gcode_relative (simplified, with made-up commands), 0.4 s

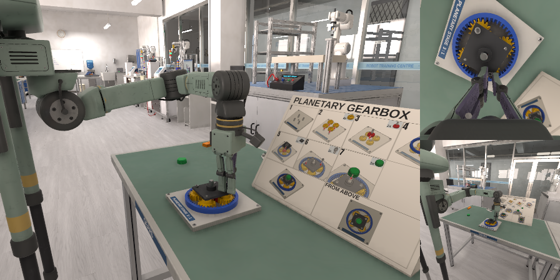R 572 -341 63, 0 0 -100, 87 49 0, 8. Base. Camera 232 -858 354, 47 84 -27, 87 -49 0

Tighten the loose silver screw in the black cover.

G91 G1 X-4.8 Y0.5 Z-0.1 A0.0 B-0.1 C-46.8 S0.0
